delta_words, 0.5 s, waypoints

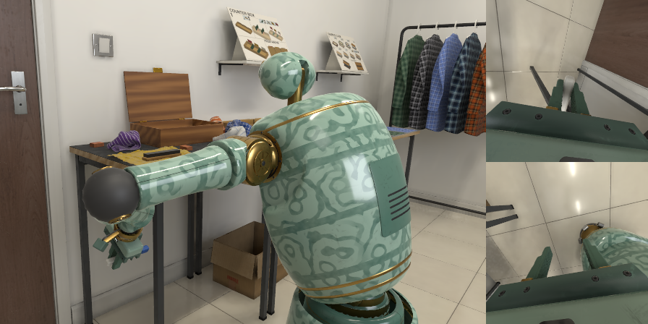R 352 628 1278, -1 100 -1, 75 0 -66, 60. L -330 504 944, -39 85 35, -64 -52 57, 15. Base. Camera 1094, 1 22 98, 100 -4 0

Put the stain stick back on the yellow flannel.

R right 0 L left 84 up 176 away 45 tipaway 8 tipleft 9 close 6 B500500500
